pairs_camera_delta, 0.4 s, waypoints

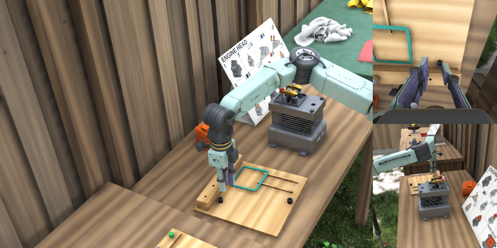R 120 183 1505, 12 82 56, -47 54 -70, 27. Base. Camera 1088, -11 -82 -56

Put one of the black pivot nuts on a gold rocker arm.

position x=-9 y=+14 z=-4 rotation rx=+0.1 ry=+0.7 rz=+1.1 | base forward=+0 left=+0 turn_left=+0.0
